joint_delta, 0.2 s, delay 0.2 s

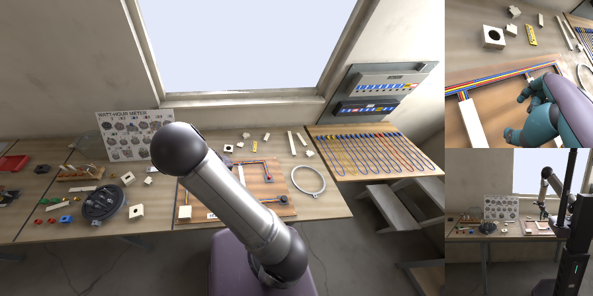R joints -55 48 -33 112 -16 23 99, 469 123 932, -8 9 -99, 61 -79 -12, 29, tips 15 16 124, 15 77 125, 7 44 74, -10 40 66, -21 39 60. Torso joints 793. Base. Head -4 51. Camera 18 150 1673, 63 -5 -77, -7 -100 0

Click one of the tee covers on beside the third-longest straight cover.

R734529565408375339260501t500500500i500500500m500500500r500500500l500500500 B500500500
